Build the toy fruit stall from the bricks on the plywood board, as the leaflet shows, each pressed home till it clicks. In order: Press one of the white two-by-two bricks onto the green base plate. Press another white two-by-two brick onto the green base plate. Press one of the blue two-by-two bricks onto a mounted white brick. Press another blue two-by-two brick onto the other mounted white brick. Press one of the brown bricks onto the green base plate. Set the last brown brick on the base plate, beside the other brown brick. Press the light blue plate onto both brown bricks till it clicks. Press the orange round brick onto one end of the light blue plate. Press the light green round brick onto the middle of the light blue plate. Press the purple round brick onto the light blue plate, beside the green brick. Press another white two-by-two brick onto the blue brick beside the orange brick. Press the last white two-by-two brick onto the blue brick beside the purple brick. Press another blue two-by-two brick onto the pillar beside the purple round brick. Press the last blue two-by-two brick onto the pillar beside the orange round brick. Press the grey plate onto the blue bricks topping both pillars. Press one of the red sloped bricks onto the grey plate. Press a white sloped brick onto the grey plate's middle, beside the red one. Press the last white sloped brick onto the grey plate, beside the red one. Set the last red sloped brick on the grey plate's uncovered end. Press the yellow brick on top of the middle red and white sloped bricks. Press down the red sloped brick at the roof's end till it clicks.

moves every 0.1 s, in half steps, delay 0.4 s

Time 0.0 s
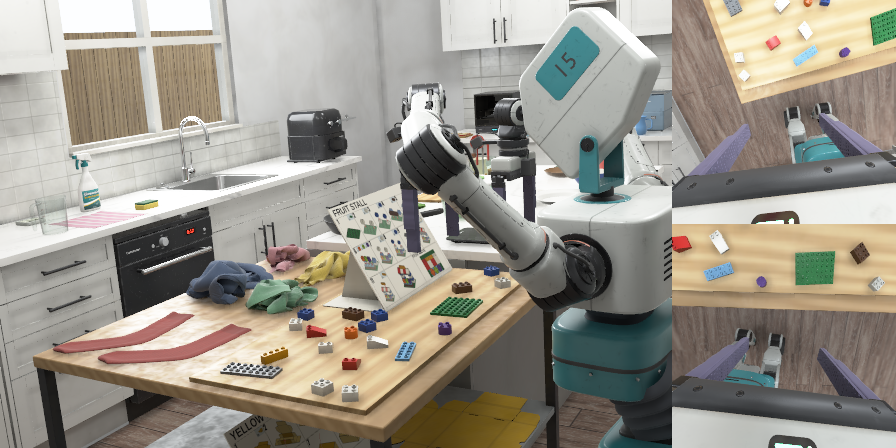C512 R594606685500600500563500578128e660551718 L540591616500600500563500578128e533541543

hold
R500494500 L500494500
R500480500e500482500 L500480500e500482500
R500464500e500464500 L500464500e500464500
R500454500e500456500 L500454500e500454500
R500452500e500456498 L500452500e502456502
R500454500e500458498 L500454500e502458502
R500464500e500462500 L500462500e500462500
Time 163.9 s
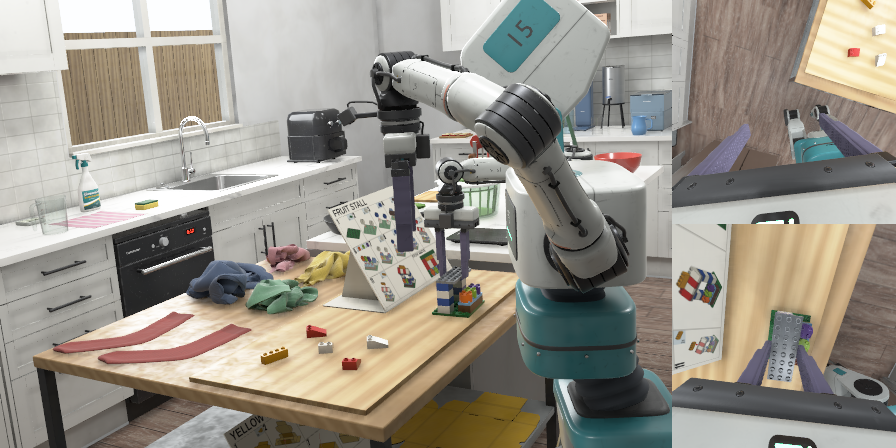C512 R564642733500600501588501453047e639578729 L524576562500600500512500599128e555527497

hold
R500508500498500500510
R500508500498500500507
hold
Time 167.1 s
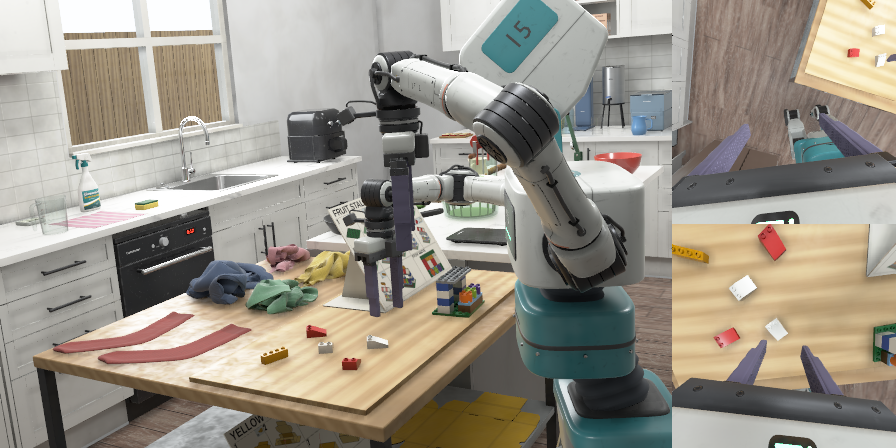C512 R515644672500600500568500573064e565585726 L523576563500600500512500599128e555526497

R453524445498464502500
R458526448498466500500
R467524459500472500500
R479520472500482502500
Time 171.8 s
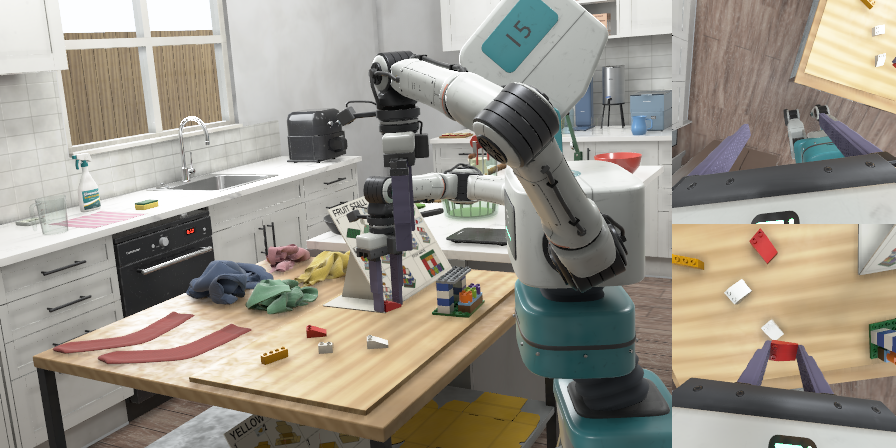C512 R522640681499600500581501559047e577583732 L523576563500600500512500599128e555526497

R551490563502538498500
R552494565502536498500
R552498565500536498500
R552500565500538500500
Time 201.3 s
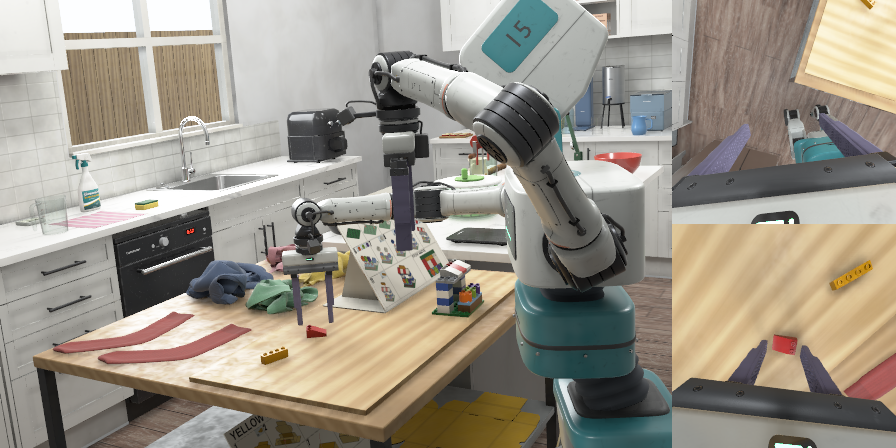C512 R476657702500600500400500496062e550592713 L523576563500600500512500599128e555526497

hold
hold
hold
R500500500500500500474
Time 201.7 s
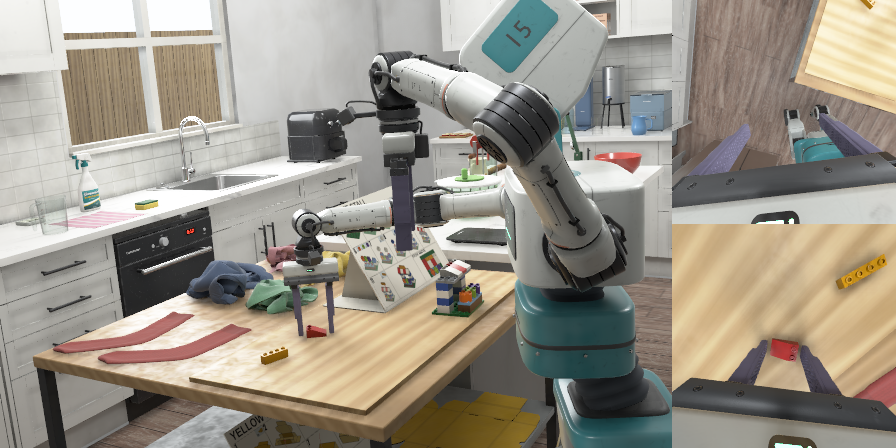C512 R476662702500600500400500496062e550593713 L523576563500600500512500599128e555526497

hold
hold
hold
hold
hold
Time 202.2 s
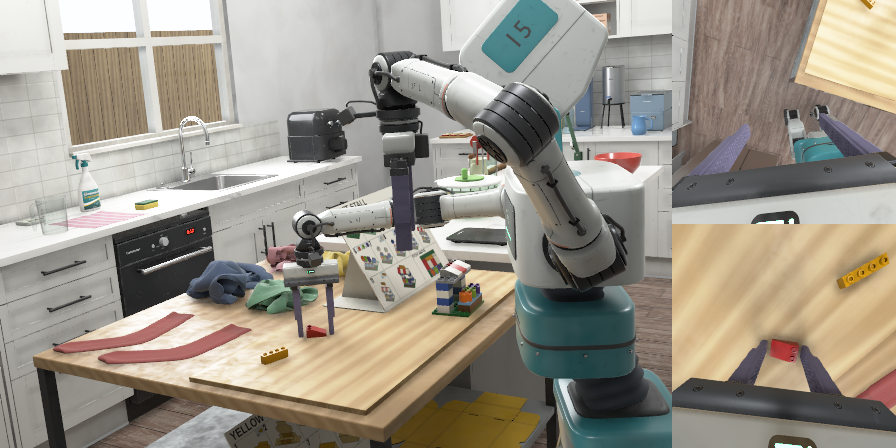C512 R476662702500600500400500496062e550593713 L523576563500600500512500599128e555526497

R500496500
R500488500
R500480500
R500474500
R500480500
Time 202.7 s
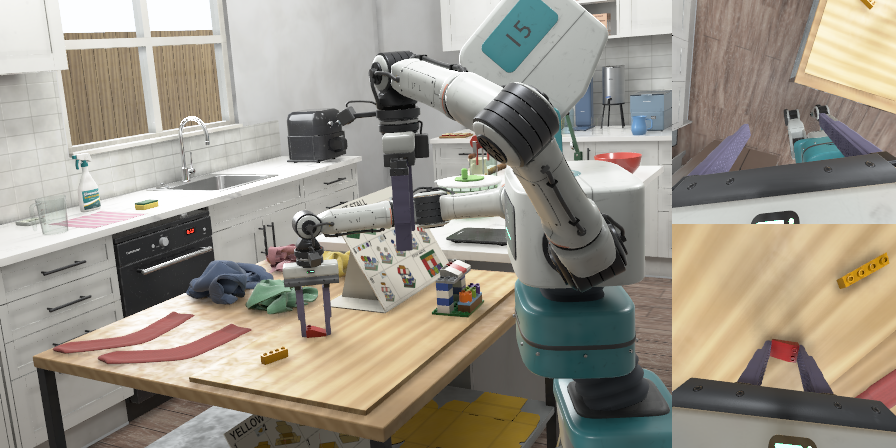C512 R476662702500600500400500496047e550593713 L523576563500600500512500599128e555526497

R500490500
hold
hold
hold
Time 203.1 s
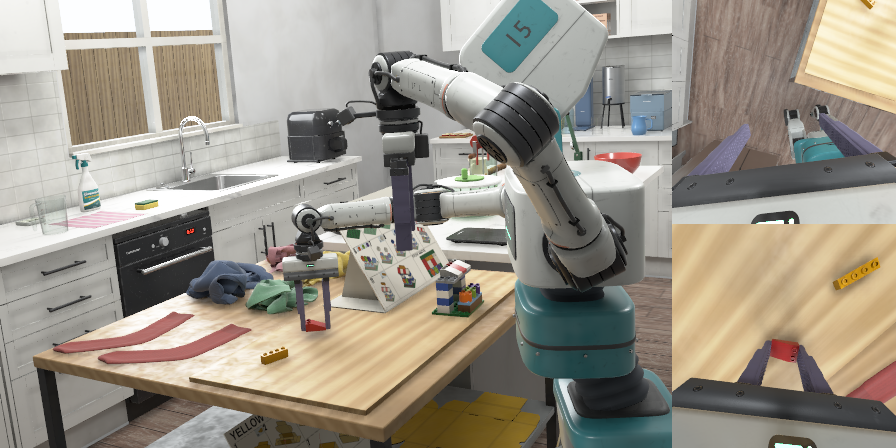C512 R476658702500600500400500496047e550592714 L523576563500600500512500599128e555526497

R521488506500504500500
R546474511500508500500
R569462518500514500500
R587460522498516498500
R593460524498518498500
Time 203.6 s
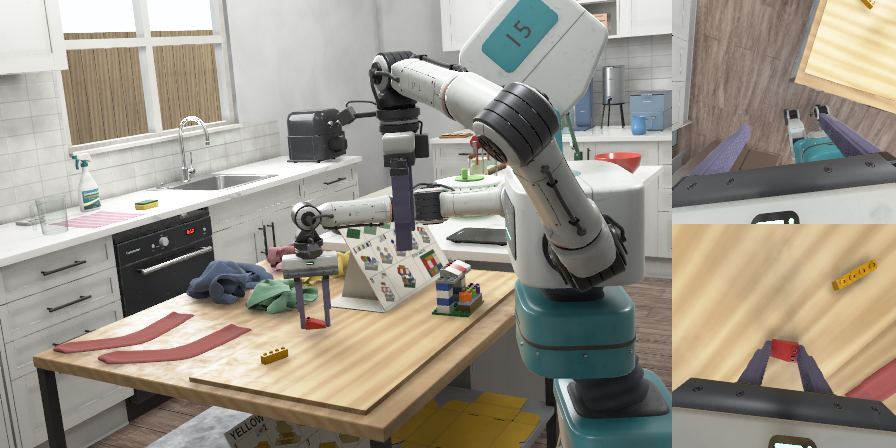C512 R476657702500600500400500497047e552591715 L523576563500600500512500599128e555526497

R595462523500518498500
R597464523500518498500
R599466525498518496500
R599470525498518496500
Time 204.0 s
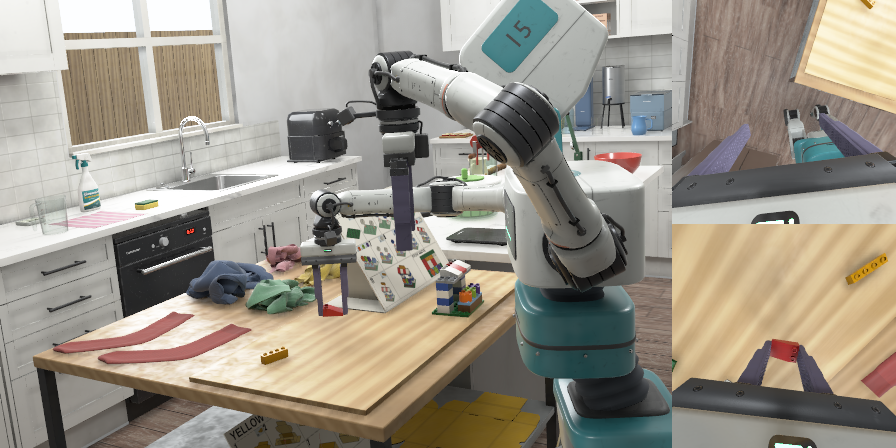C512 R492649706499600500400499507047e567589727 L523576563500600500512500599128e555526497

R599474525498518498500
R601476523500518498500
R601476525500518498500
R599478525500518496500
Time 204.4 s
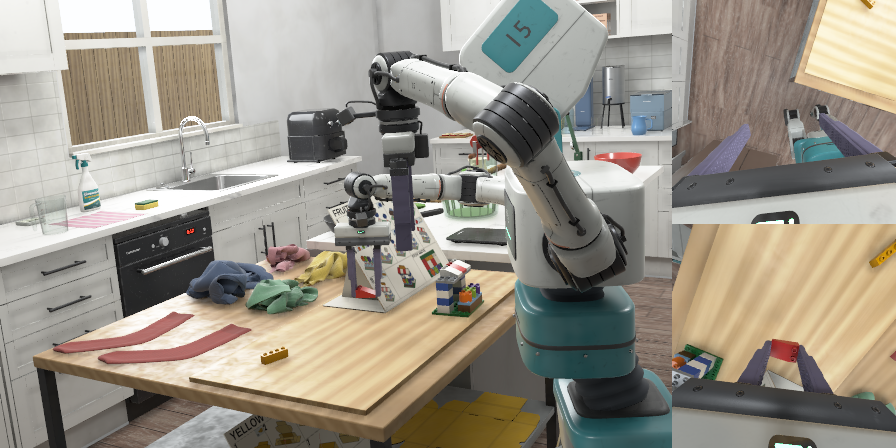C512 R513641711499600500402499521047e587585735 L523576563500600500512500599128e555526497

R599478525498518496500
R597480523498518498500e599486487
R589486522498516498500
R562500515500510498500
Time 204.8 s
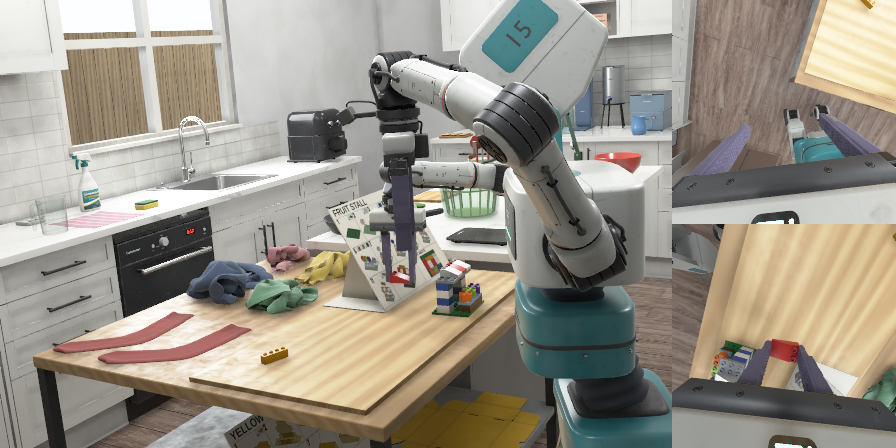C512 R535636717499600501406499534047e609581737 L523576563500600500512500599128e555526497

R535516510500506498500
R515530504
R504534502
R502524500
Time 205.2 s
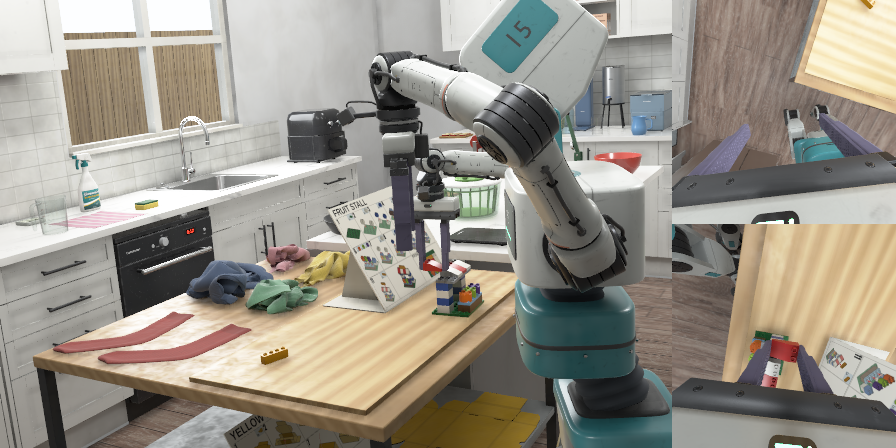C512 R555632722499600500411500545047e629578733 L524576563500600500512500599128e555526497

R500512500
hold
hold
hold
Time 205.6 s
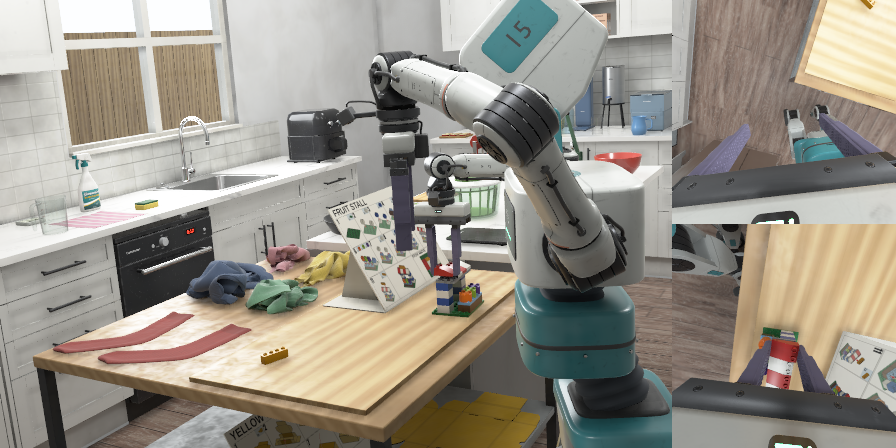C512 R558638722500600500412501547047e632577732 L523576563500600500512500599128e555526497

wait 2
R500502504
R501502508
R503504508
R500506504
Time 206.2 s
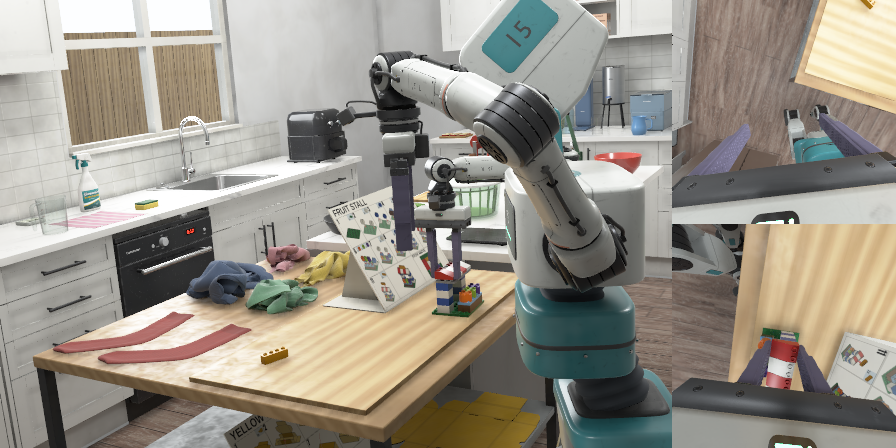C512 R558639722500600500412500547047e632577732 L523576563500600500512500599128e555526497

R500510502
R500514502
R500520502
R500526502
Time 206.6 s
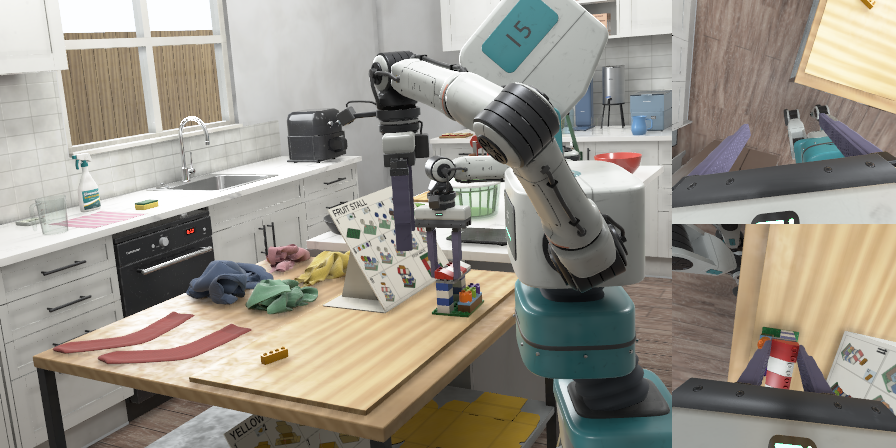C512 R558639723500600500412500547047e632577732 L523576563500600500512500599128e555526497

R502532502
R502536502
R502538502
R502536502
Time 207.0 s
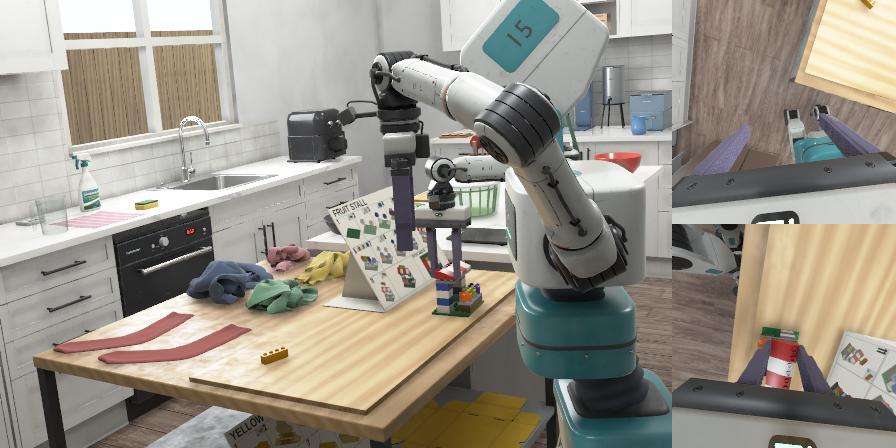C512 R558639723500600500412500547047e632577732 L524576562500600500512500599128e555526497

R502522502
R502510500
R502506500
hold
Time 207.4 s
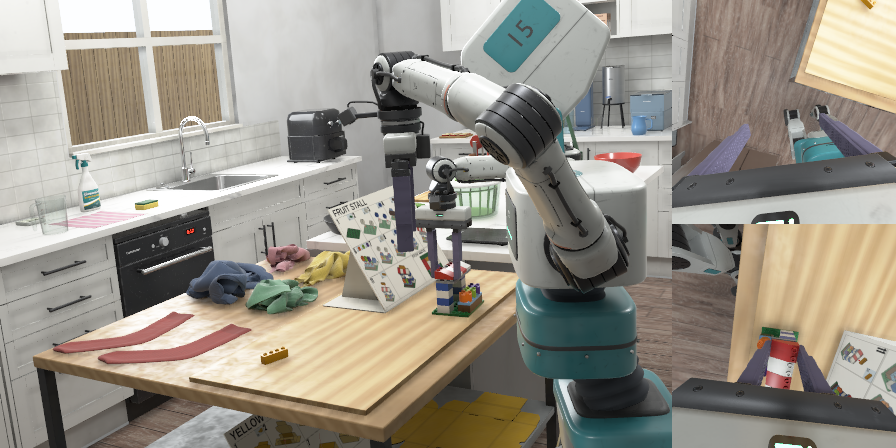C512 R558639723499600500412499547047e633577732 L524576562500600500512500599128e555526497

hold
hold
R500516500
R500526500
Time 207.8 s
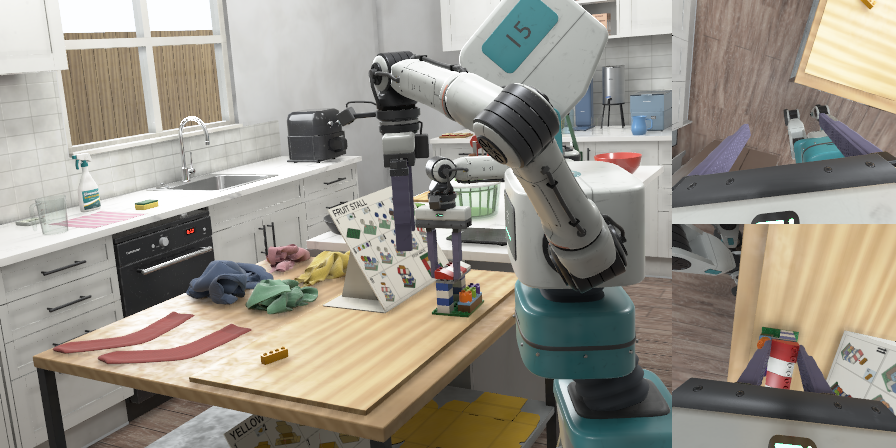C512 R558639723499600500412499547047e633577732 L523576563500600500512500599128e555526497

R500536500
R500544502
R500546502
R500538502
R500518502
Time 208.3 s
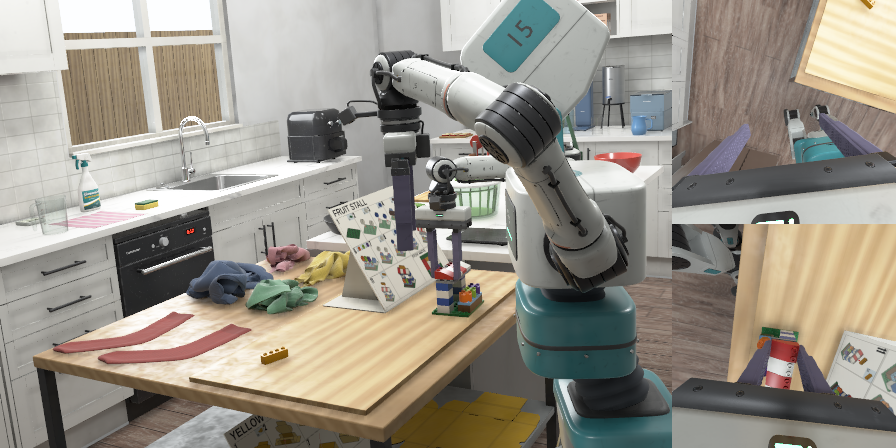C512 R558639723499600500412499547047e632576732 L524576562500600500512500599128e555526497

R500502502e500506500
R500500502e500506500
hold
R500498500
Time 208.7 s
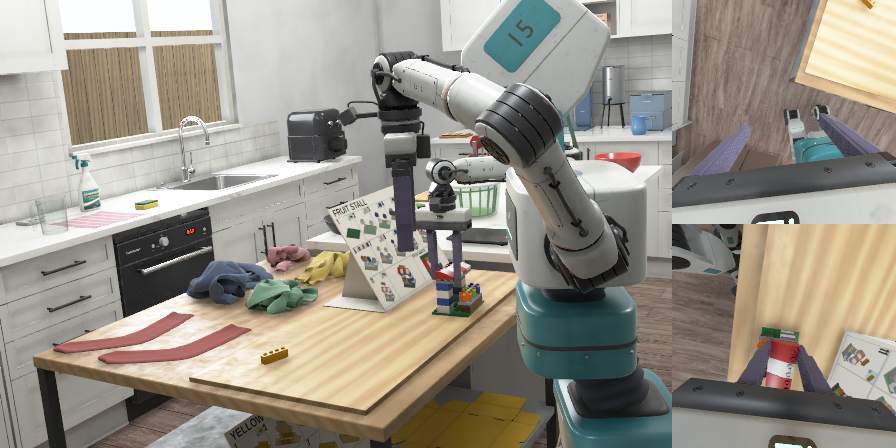C512 R558640723500600500412500547047e632576732 L524576562500600500512500599128e555526497

hold
R500500500500500500510
R500502500500500500507
hold
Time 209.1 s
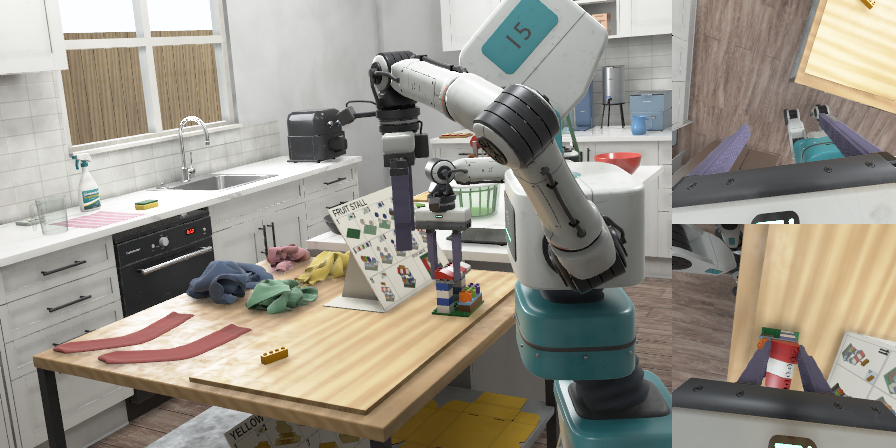C512 R558640723500600500412500547047e632577732 L523576563500600500512500599128e555527498

R500500500
R500496500
R500476500
R498458498
R487458493
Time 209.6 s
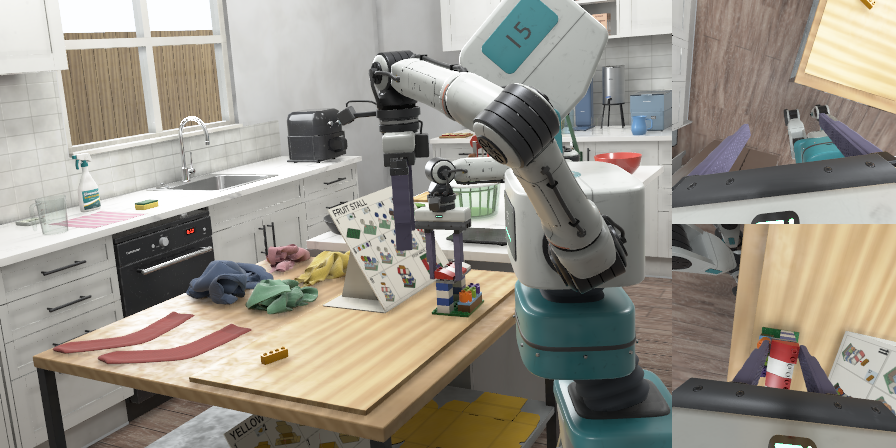C512 R558640723500600500412500547057e632577732 L523576563500600500512500599128e555527498

R475470489
R449484476
R423494464
R411500458
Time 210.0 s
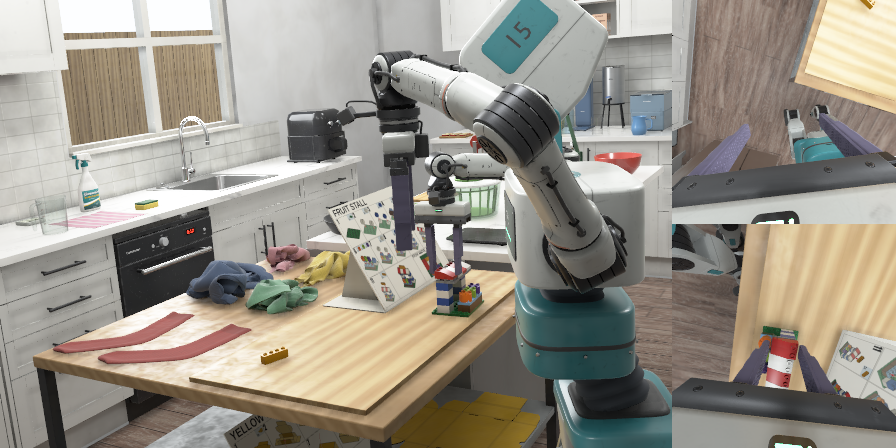C512 R557634723500600500411500547054e630577732 L523576563500600500512500599128e555527498

R406504454500502500496
R406506452498506502500e394514504
R406508450496510504491e401508495
R406510450496512504500e408506488
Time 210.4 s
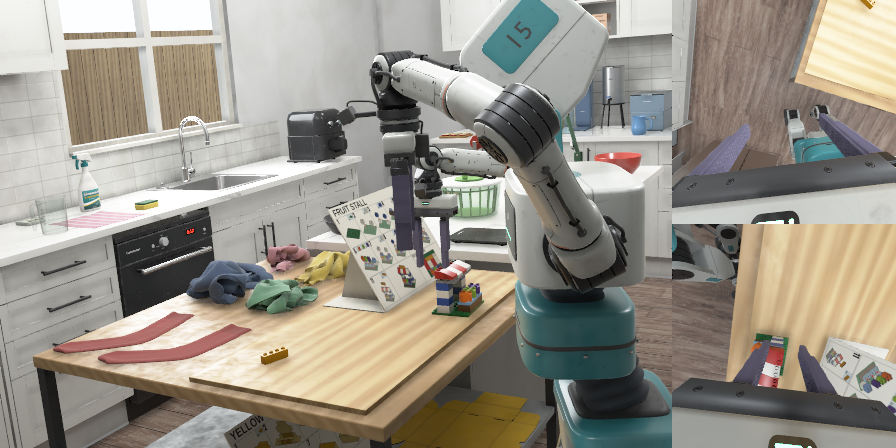C512 R545631717500600500411500547054e612580737 L523576563500600500512500599128e555527498

R406512450496512504488
R408516450494512505500
R410522450494512505496
R410524452496512504500
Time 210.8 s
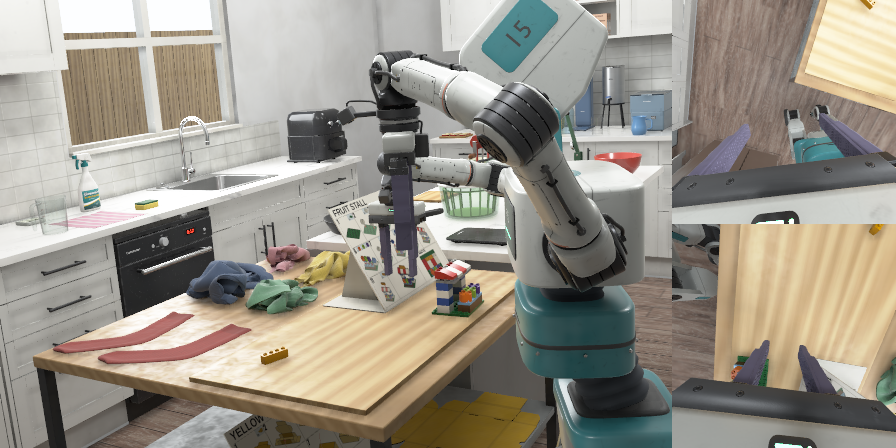C512 R522632705499600498415501552045e589583735 L523576563500600500512500599128e555526497

R408526452497512506496
R408526450495512507500
R410526450495512507500
R412528450497514506500
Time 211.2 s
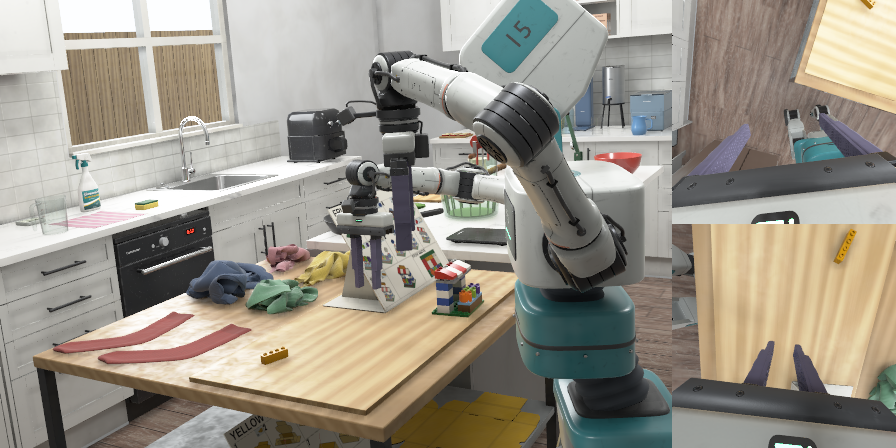C512 R504636695497600494419501559036e570585729 L523576563500600500512500599128e555526497

R412530450496514504500
R412530450497512506500
R412532450497512506500
R414534449497512506500
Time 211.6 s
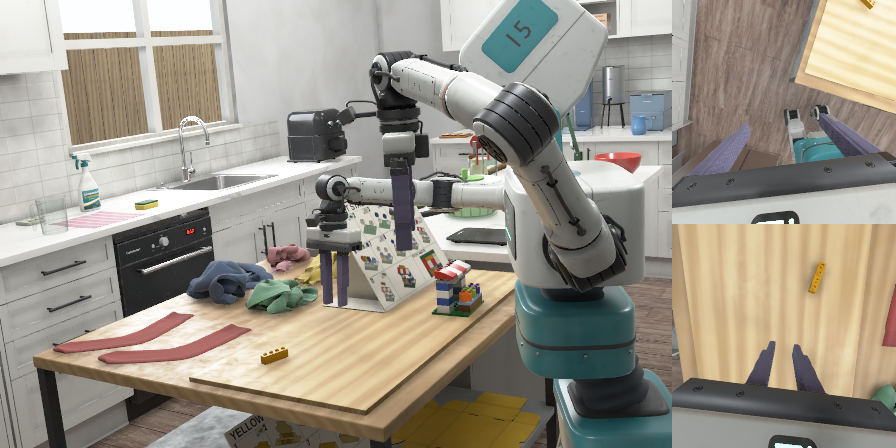C512 R484641684494599492425501566032e555588718 L523576563500600500512500599128e555526497

R418534453497512506500
R438530465499508506500
R459524478498506504500
R481516492
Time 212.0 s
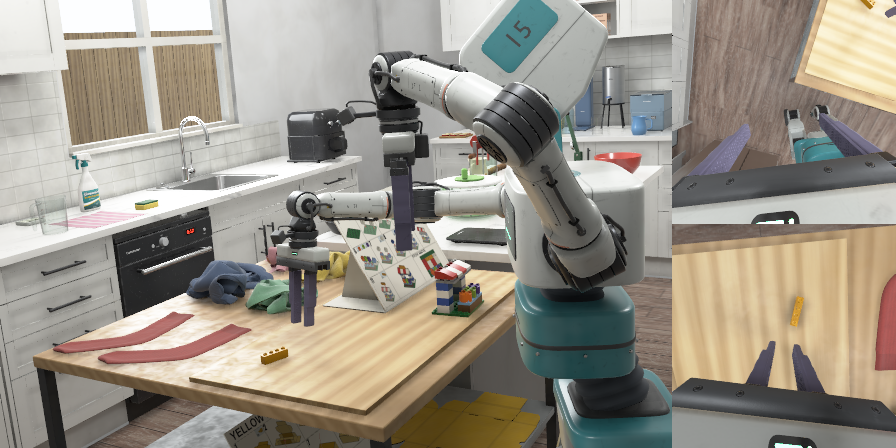C512 R465648673491599490432501573032e541590702 L523576563500600500512500599128e555526497

hold
hold
R500500502500500502500
hold
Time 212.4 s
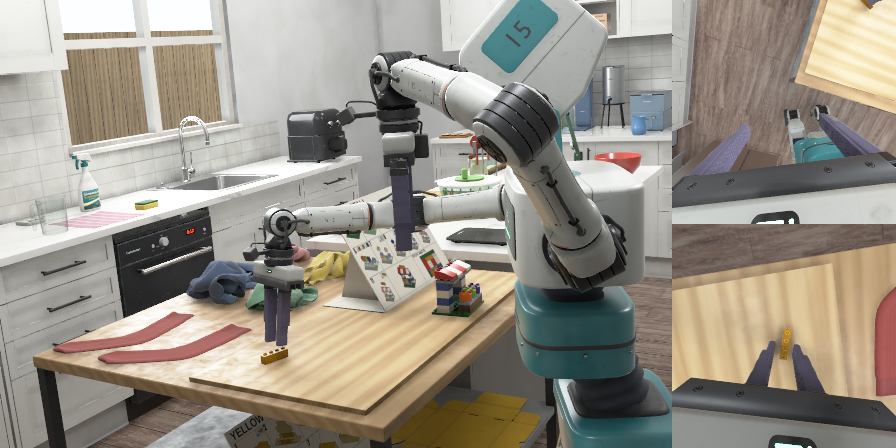C512 R454654666488599489436501577032e535591691 L523576563500600500512500599128e555526497

hold
hold
R498510500
R496520500
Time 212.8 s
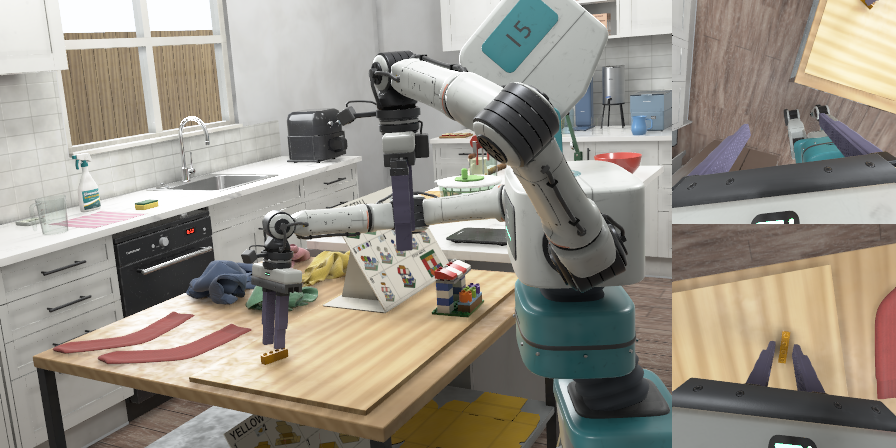C512 R454654666487598489436500577032e535592692 L523576563500600500512500599128e555526497

R498524500
R498522500
R500516500
R500510500
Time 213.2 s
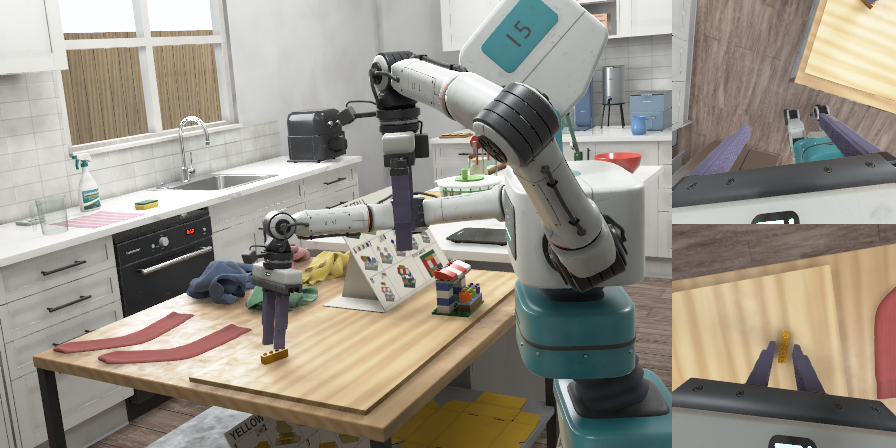C512 R453656666487598489436500577032e535592692 L523576563500600500512500599128e555526497

hold
R500502500
R500500500500498500474
hold
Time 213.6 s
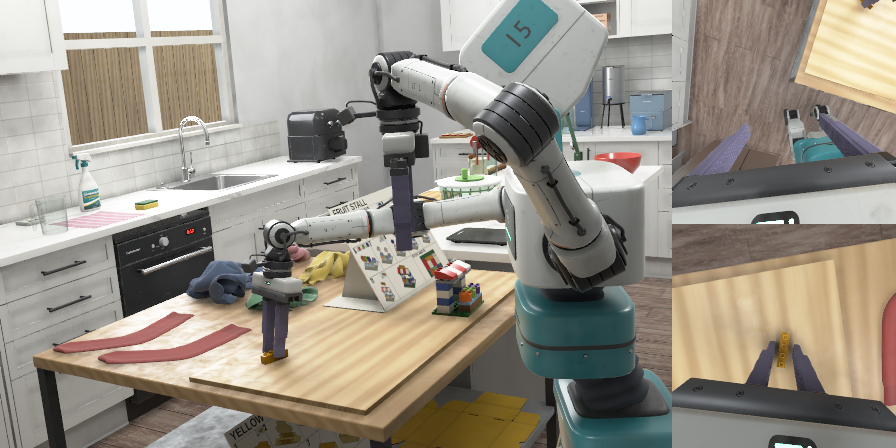C512 R453660666487598489436500577032e535594691 L523576563500600500512500599128e555526497

R500500500500500500500
hold
hold
hold
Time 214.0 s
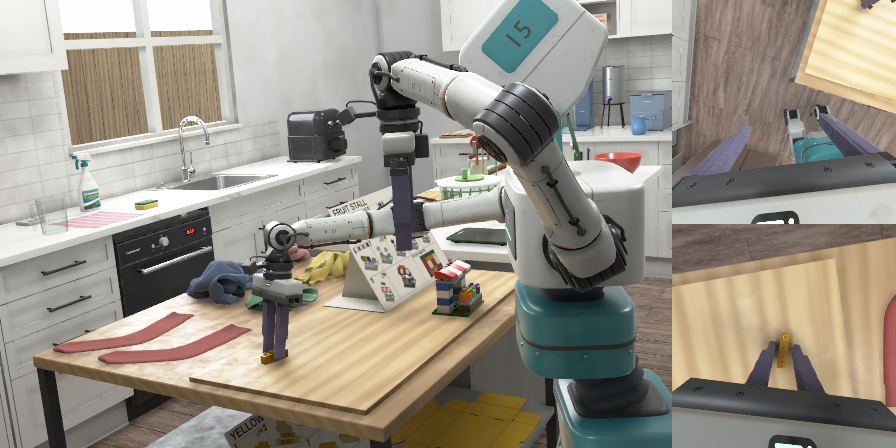C512 R453660666487598489436500577032e535594691 L523576563500600500512500599128e555526497

R500498500
R500492500
R500482500
R500476500
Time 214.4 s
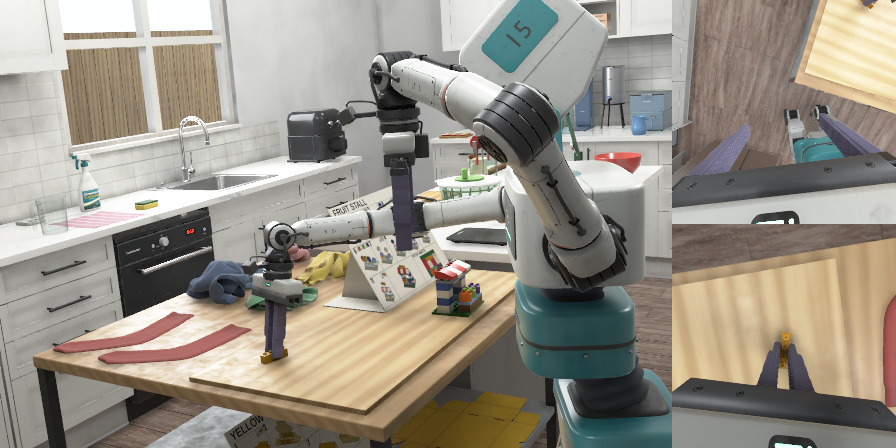C512 R453660666487598489436500577014e535594691 L523576563500600500512500599128e555526497

R500476500
hold
R500496500
hold
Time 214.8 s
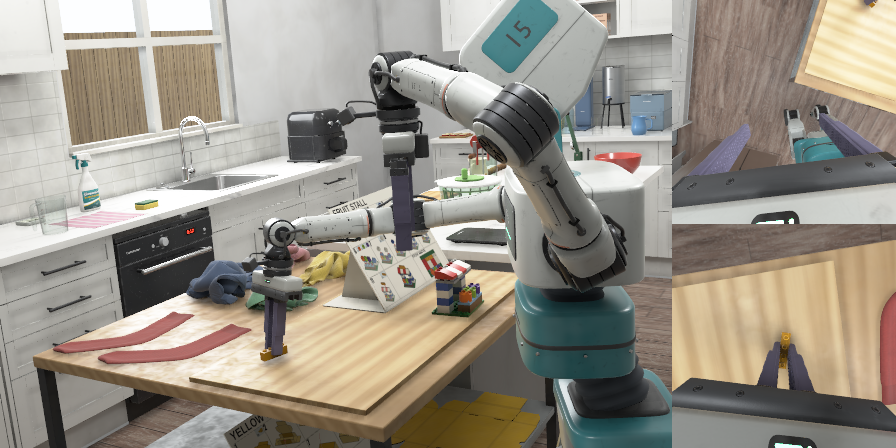C512 R453657666487598489436500577014e535593692 L523576563500600500512500599128e555526497

hold
R520486514500498500500
R544472529500494500500
R566464547500492500500
R581462555500492498500
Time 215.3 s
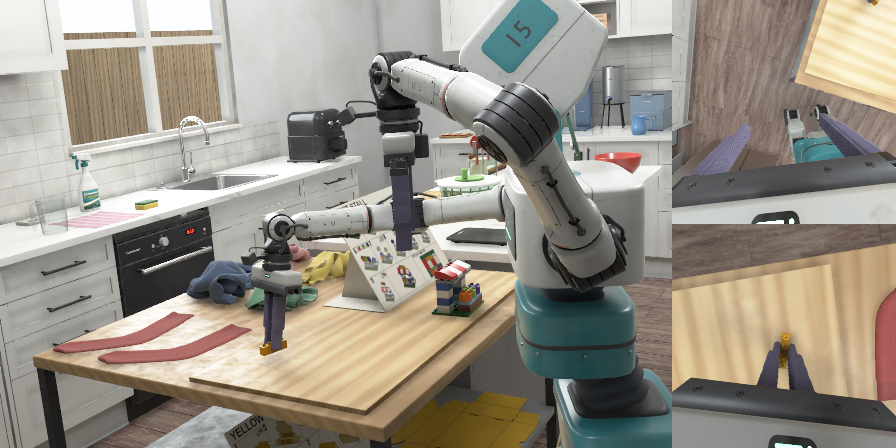C512 R453655666487598489436500577014e535592692 L523576563500600500512500599128e555526497

R589462558500490498500
R591462556498490498500
R593464556498490496500
R593466556500490496500
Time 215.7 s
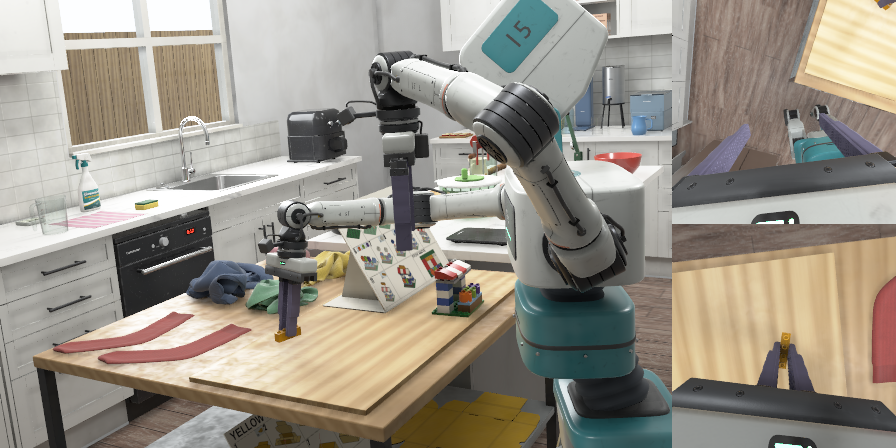C512 R466648675486598489432499573014e545591708 L523576563500600500512500599128e555526497

R595466554500490498500
R595466554500490498500
R597470553500490498500
R597472553500490498500
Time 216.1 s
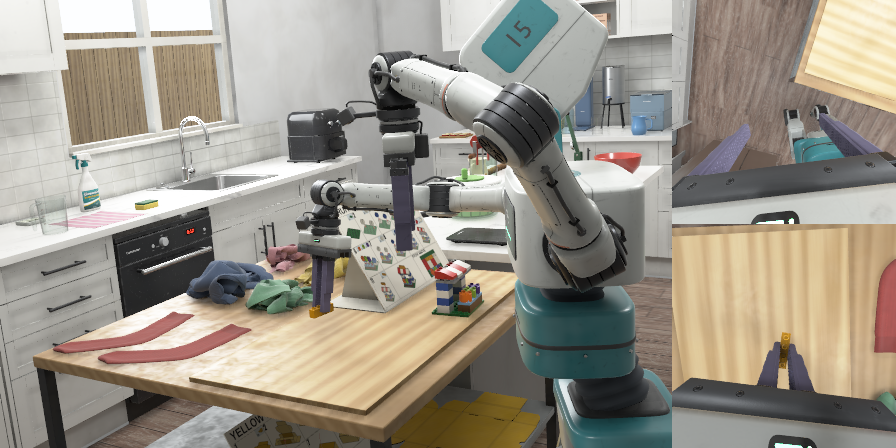C512 R486640687487598487427499568014e562589724 L523576563500600500512500599128e555526497

R597474553500490498500
R597476553500490496500
R597480555500490496500
R595484558498490498500
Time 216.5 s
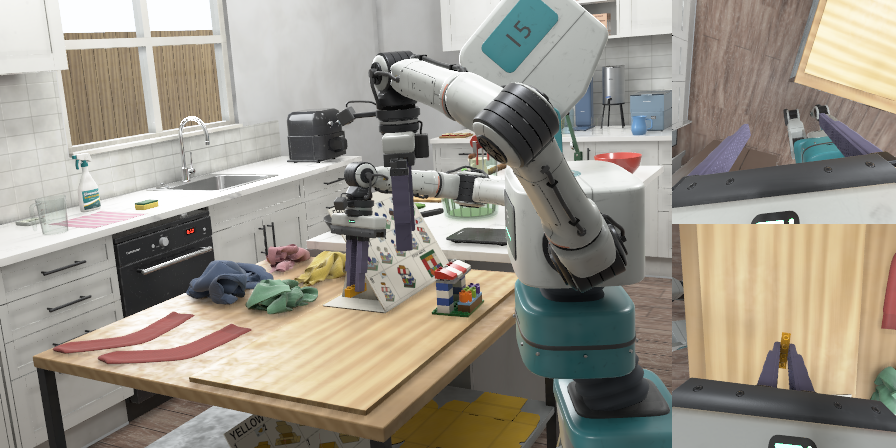C512 R506634699488598487422499563014e583586734 L523576563500600500512500599128e555526497

R595490560498490500500
R594492562500490500500
R592496564500490498500e595486485
R590500564500490498500e586488478
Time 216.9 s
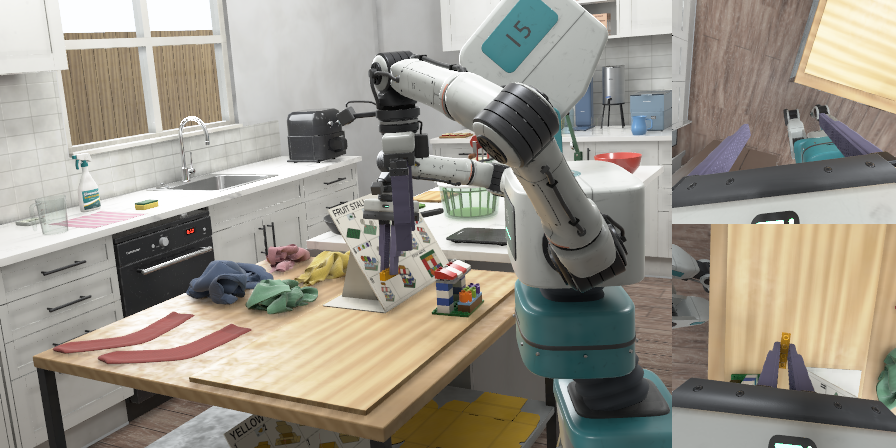C512 R527629711490598486418500557014e605581737 L523576563500600500512500599128e555526497

R586504565500490498500e580488475
R579510561502492498500e568488474
R555516544
R529520527502498500500
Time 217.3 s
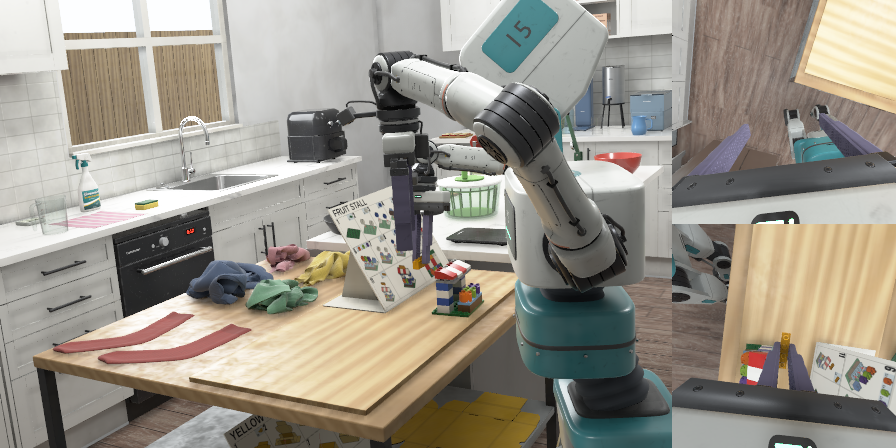C512 R547628724490598484414500551014e627577733 L523576563500600500512500599128e555526497

R512516513
R502510504
hold
hold
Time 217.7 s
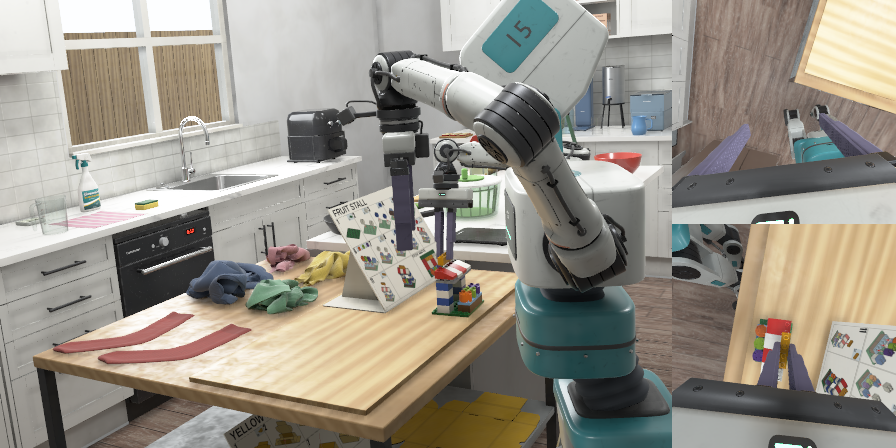C512 R560631734491598485412500547014e638575729 L523576563500600500512500599128e555526497

R500502500
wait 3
R500504500
R500508500
R500512500
R500516500
R500520500
R500520500
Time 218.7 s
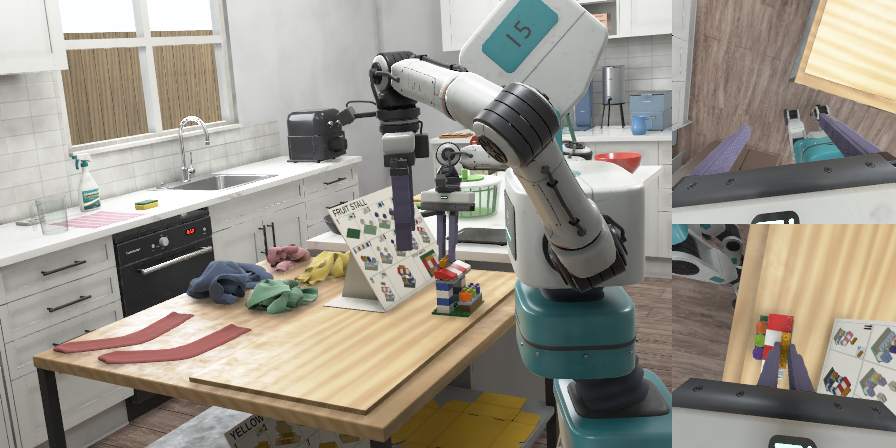C512 R560633735491598485412499547014e639575729 L523576563500600500512500599128e555526497

R500522500
R500514500
R500504500
R500502500
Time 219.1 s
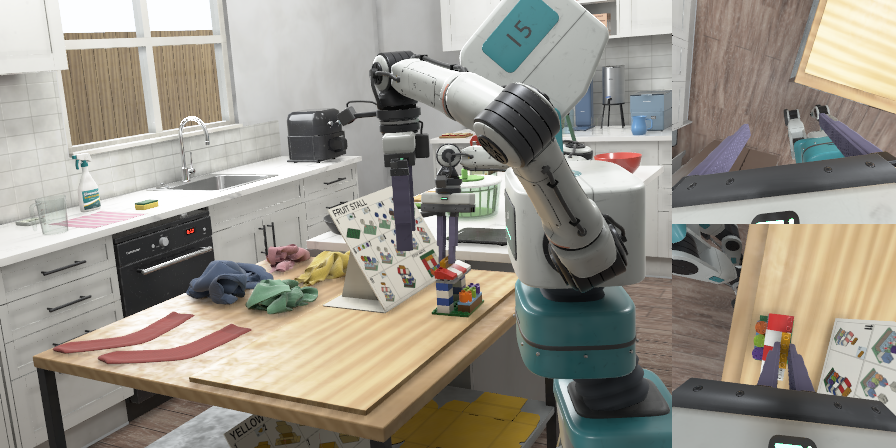C512 R560633735491598485412499547014e639575729 L524576563500600500512500599128e555526497

hold
hold
R500502500500500498510
R500502500500500498507
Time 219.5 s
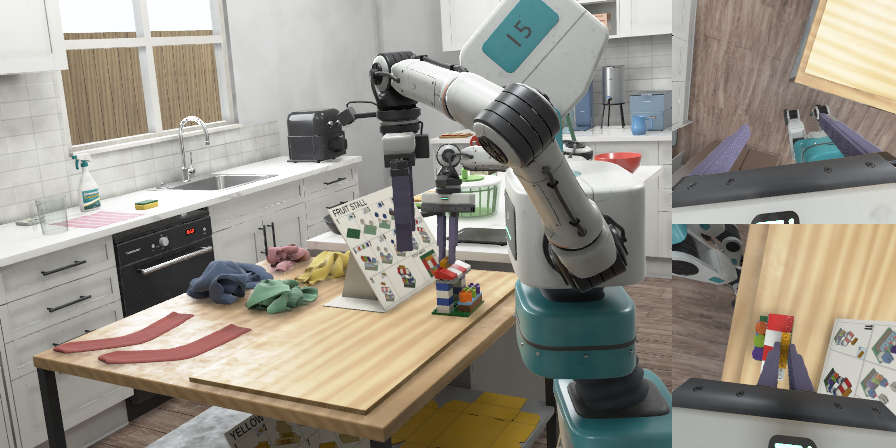C512 R560633735491598484412500547014e639575729 L523576563500600500512500599128e555526497

hold
hold
R500488500
R500466500
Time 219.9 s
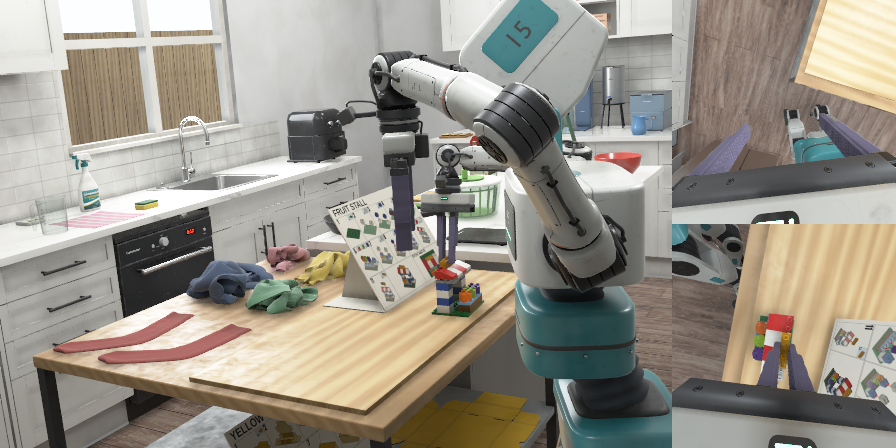C512 R560633735492598484412500547024e639575729 L523576563500600500512500599128e555526497

R503460494500500500514
R510472483
R518480468500500500538e517506492
R525480455
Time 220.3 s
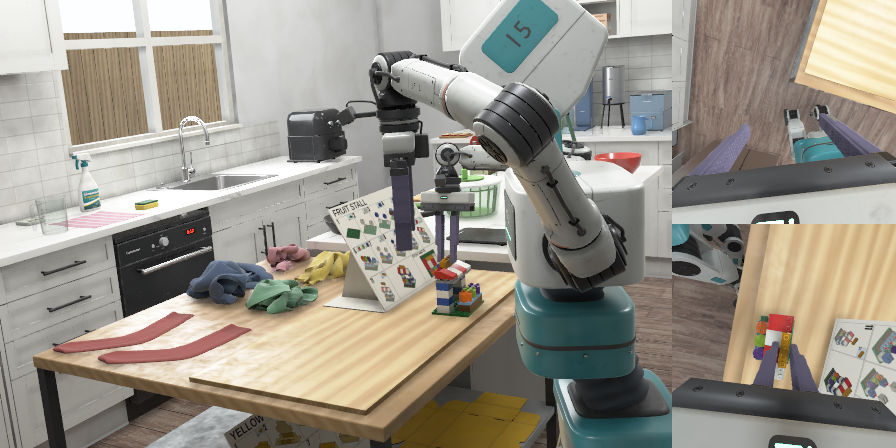C512 R560630735492598484412500547021e638575729 L523576563500600500512500599128e555526497

R532474442500500500540
R540462431500500500525
R539460433e534484476
R530468446e526478479
